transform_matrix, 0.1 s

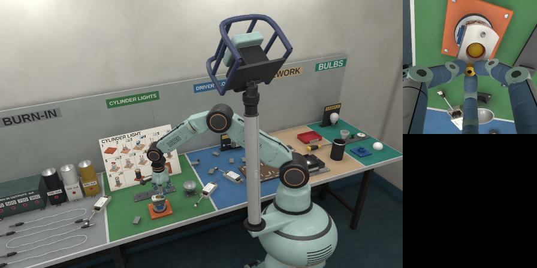R 291 519 105, 0 0 -100, 97 -24 0, 9, tips 0 -13 146, 10 8 145, -9 7 146. Base. Camera -864 642 1082, 83 -25 -49, -31 -95 -5
matrix: 0.240 0.971 -0.002 0.291 0.971 -0.240 0.004 0.519 0.003 -0.002 -1.000 0.105; gripper: 0.009; thumb: 0.000 -0.013 0.146; index: 0.010 0.008 0.145; middle: -0.009 0.007 0.146
base: 0.000 0.000 0.000

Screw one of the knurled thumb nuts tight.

matrix: 0.478 0.878 -0.001 0.291 0.878 -0.478 0.004 0.519 0.003 -0.003 -1.000 0.106; gripper: 0.000; thumb: 0.000 -0.005 0.142; index: 0.002 0.004 0.141; middle: -0.002 -0.003 0.140
